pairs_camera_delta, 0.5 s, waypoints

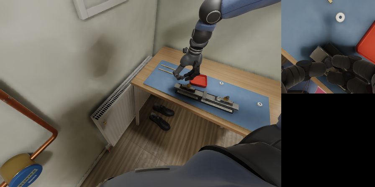R 255 -89 718, -1 62 78, 98 -15 13, 4, tips 0 -15 159, 15 15 161, -15 9 159. Base. Camera 606, 1 -62 -78

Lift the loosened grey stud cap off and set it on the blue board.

position x=-40 y=-32 z=+25 rotation rx=-0.4 ry=+32.8 rz=+41.4 grip=-4 thumb thumb_x=+0 thumb_y=+2 thumb_z=-1 index index_x=+0 index_y=-4 index_z=-2 middle middle_x=+0 middle_y=+0 middle_z=+0 | base forward=+0 left=+0 turn_left=+0.0
